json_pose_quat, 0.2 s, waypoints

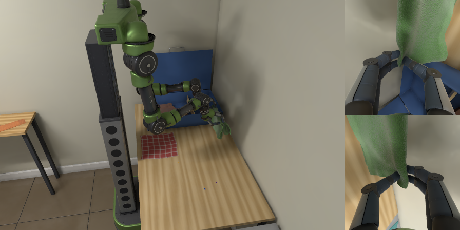R 571 -41 990, 81 0 -59, 59 0 81, 8, tips 0 -12 142, 12 13 145, -12 13 145. L 573 141 989, 80 0 -59, -59 0 -80, 2, tips 0 7 141, 12 -12 146, -12 -12 146. Base. Camera 64 -1236 1963, 12 80 -59, 99 -16 -1
{"right": {"position": [0.571, -0.041, 0.990], "rotation": [0.322, 0.630, 0.631, 0.318], "gripper": 0.008, "thumb": [0.000, -0.012, 0.142], "index": [0.012, 0.013, 0.145], "middle": [-0.012, 0.013, 0.145]}, "left": {"position": [0.573, 0.141, 0.989], "rotation": [0.318, -0.631, 0.631, -0.320], "gripper": 0.002, "thumb": [0.000, 0.007, 0.141], "index": [0.012, -0.012, 0.146], "middle": [-0.012, -0.012, 0.146]}, "base": [0.000, 0.000, 0.000]}

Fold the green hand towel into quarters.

{"right": {"position": [0.569, -0.050, 0.949], "rotation": [0.301, 0.640, 0.640, 0.299], "gripper": 0.000, "thumb": [0.000, 0.006, 0.133], "index": [0.012, -0.003, 0.138], "middle": [-0.012, -0.003, 0.138]}, "left": {"position": [0.571, 0.134, 0.948], "rotation": [0.299, -0.640, 0.641, -0.299], "gripper": 0.000, "thumb": [0.000, -0.008, 0.133], "index": [0.012, 0.006, 0.137], "middle": [-0.012, 0.007, 0.137]}}
